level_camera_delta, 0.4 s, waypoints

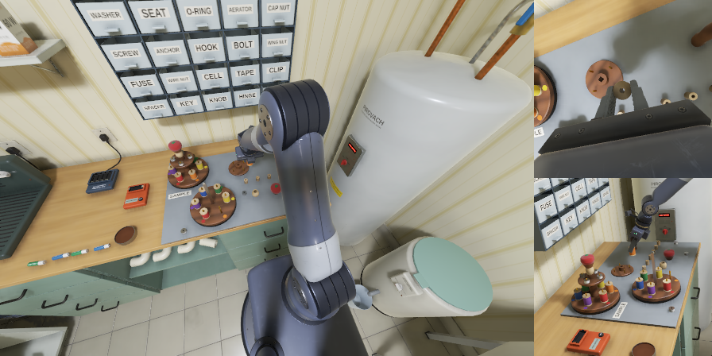R -78 595 587, -10 89 45, 97 -1 22, 28. Base. Camera 700, 0 78 62, 100 -1 0

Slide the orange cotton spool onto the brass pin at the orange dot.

R439469353499498500472
